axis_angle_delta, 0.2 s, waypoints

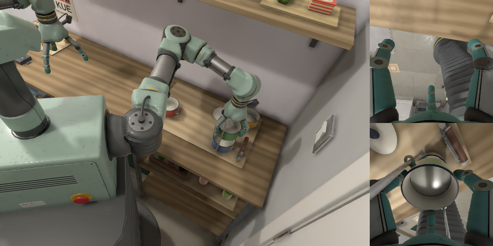R 222 -571 141, 2 -1 -100, -96 27 -3, 95, tips 0 -58 146, 47 27 147, -47 26 147. L 507 59 299, 0 0 -100, 0 -100 0, 142, tips 0 82 147, 71 -41 147, -71 -41 147. Base. Camera -298 -219 854, 61 -19 -77, -18 -98 10

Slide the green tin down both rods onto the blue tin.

right position: -0.1 0.0 -4.0; rotation: -0.82 -0.54 0.18 0.2; gripper: 8.0; thumb: 0.0 1.5 -0.1; index: -2.0 -1.2 -0.2; middle: 1.9 -1.2 -0.3
left position: 0.0 0.0 0.0; rotation: -0.81 0.55 0.20 0.1
base: 0.0 0.0 0.0
